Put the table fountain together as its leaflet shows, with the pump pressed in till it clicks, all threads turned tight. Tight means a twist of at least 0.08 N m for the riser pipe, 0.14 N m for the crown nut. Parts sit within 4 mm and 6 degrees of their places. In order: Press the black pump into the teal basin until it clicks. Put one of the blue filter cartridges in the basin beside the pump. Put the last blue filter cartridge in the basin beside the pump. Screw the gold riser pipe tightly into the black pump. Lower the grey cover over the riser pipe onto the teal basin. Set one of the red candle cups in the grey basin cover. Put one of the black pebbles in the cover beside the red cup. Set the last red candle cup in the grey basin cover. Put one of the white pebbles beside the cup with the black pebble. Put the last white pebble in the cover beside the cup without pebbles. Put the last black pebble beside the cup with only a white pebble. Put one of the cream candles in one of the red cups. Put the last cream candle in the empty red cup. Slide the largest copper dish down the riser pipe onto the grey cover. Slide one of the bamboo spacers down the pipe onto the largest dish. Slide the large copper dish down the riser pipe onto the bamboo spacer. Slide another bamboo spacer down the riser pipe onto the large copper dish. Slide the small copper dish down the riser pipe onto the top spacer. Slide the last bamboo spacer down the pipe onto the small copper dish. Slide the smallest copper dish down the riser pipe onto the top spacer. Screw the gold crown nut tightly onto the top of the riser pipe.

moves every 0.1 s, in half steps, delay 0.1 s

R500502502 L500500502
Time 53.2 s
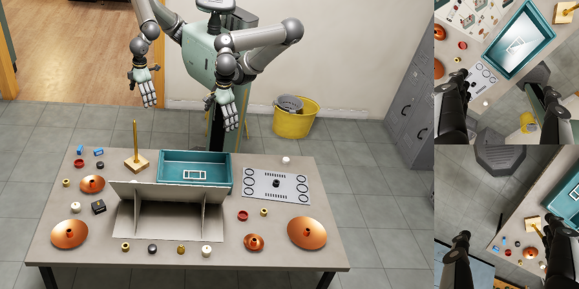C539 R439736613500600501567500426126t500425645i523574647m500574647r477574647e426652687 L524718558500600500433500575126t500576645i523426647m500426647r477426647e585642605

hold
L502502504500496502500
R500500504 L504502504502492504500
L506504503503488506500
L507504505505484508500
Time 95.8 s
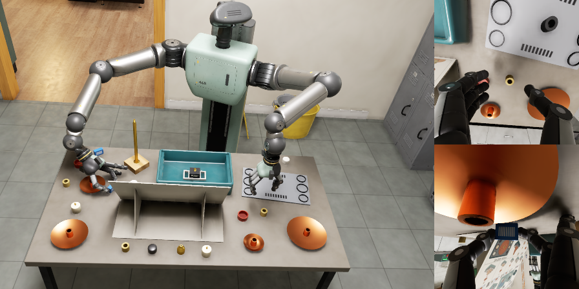C539 R418797531565570470538505592034t500473644i523594636m500525646r477603629e395717623 L576773520501600500600499508063t500541645i523460647m500461647r477460647e624676571

hold
hold
Rt500508498i500502499m500488497
R501502503t500501500i500501500m500499500
Rt500499500m500501500
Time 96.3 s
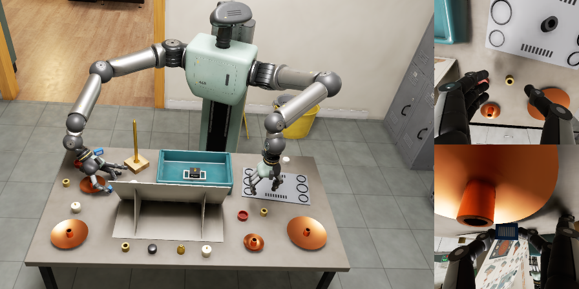C539 R418797531565570470538504592035t500473644i523594636m500526646r477603629e395717623 L576773520501600500600499508063t500541645i523460647m500461647r477460647e624676571

R499500502t500499500
Rt500499500
Rt500499500m500500499
Rt500495500m500504500
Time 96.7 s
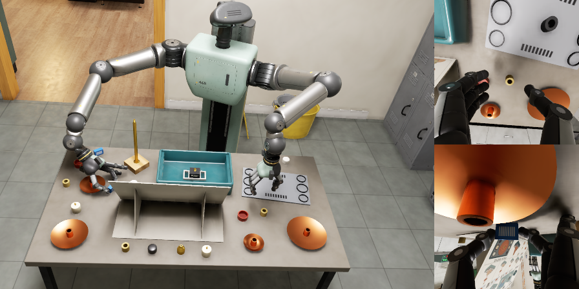C539 R418797531564570470538504592039t500471645i523594637m500528647r477603629e394717623 L576773520501600500600499508063t500541645i523460647m500461647r477460647e624676571

Rt500490500i500505496m500509500
R502500501t500487500i500504497m500512500
R502498501t500487500i500509492m500512500
R501484503t500492500i500506495
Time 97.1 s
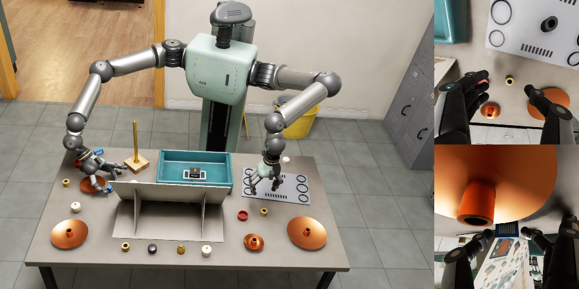C539 R418796531564570470538505592061t500460645i523598633m500539646r477603629e394717624 L576773520501600500600499508063t500541645i523460647m500461647r477460647e624676571

R501468503503500504500t500495500
R504450500513502524500i500503497
R507442499519502543500
R505458498515500534500
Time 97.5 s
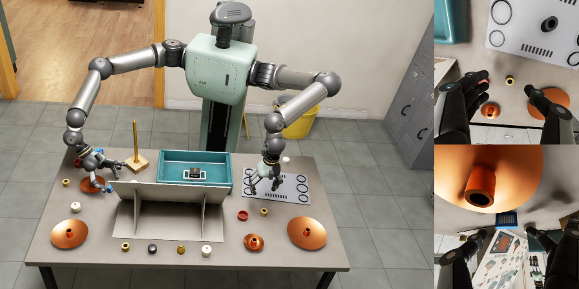C539 R419789531556579474538504592069t500456645i523601630m500543646r477603629e395707622 L576772520501600500600499508063t500541645i523460647m500461647r477460647e624676571

Ri500503497
hold
hold
hold
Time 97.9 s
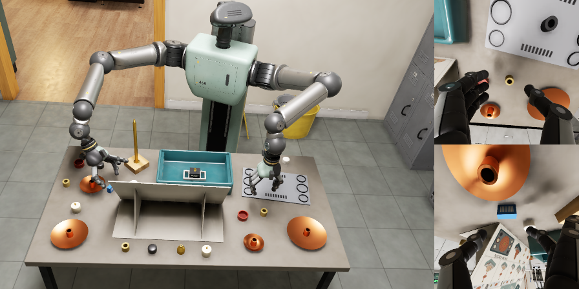C539 R418786531547585478538503593070t500455645i523600631m500543646r477603629e397704620 L576773520501600500600499508063t500541645i523460647m500461647r477460647e624676571

hold
R504500502
R504498502
hold
